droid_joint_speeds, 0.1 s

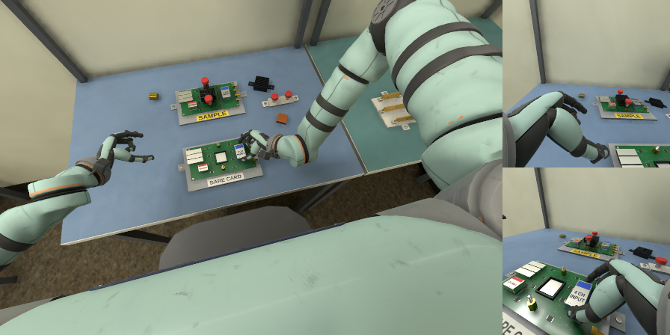R joints 88 35 -141 113 -16 -63 -145, 382 -65 32, -2 67 -74, 100 3 -1, 28, tips 13 11 104, 13 65 105, 5 38 52. L joints 6 63 -34 130 23 -42 119, 400 183 131, 23 -73 -65, -95 -31 0, 42, tips 13 -2 104, 13 -77 105, 5 -36 62. Torso joints 305. Base. Head -14 63. Camera 85 -14 610, 37 -11 -92, -24 -97 2

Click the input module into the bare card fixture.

[-0.05, -0.03, 0.01, -0.05, -0.02, 0.00, 0.01, 0.84, 0.010, 0.070, -0.032, 0.011, -0.070, -0.039, 0.000, 0.000, 0.000, 0.01, 0.00, 0.00, 0.00, 0.00, -0.01, 0.00, 0.48, 0.000, 0.000, 0.000, 0.000, 0.000, 0.000, 0.000, 0.000, 0.000, 0.000, 0.000, 0.000, 0.00, 0.00, 0.00]
